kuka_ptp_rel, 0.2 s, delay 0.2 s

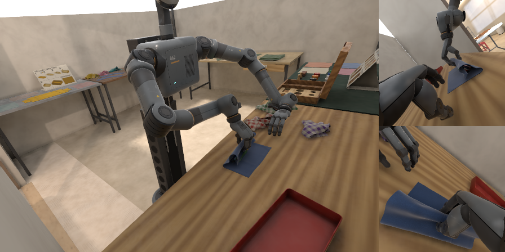R joints 49 39 -85 116 24 -85 105, 445 -6 845, -16 4 -99, 97 -17 -17, 2, tips 15 34 123, 24 54 125, 6 50 123, -13 56 120. L joints 52 58 -98 67 5 61 46, 532 172 847, 1 -53 -85, -4 85 -53, 60, tips 17 -8 124, 27 -85 125, 6 -85 125, -16 -85 121. Torso joints 706. Base. Camera 749 -716 1379, -58 66 -47, 78 61 -11

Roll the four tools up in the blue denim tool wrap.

R: PTP_REL {A1 -0.75, A2 -0.88, A3 -1.58, A4 0.17, A5 -4.04, A6 -2.52, A7 2.95}
R: GRIP(0.4)
L: PTP_REL {A1 0.02, A2 0.02, A3 0.00, A4 0.08, A5 -0.02, A6 -0.07, A7 0.02}
L: GRIP(60.4)
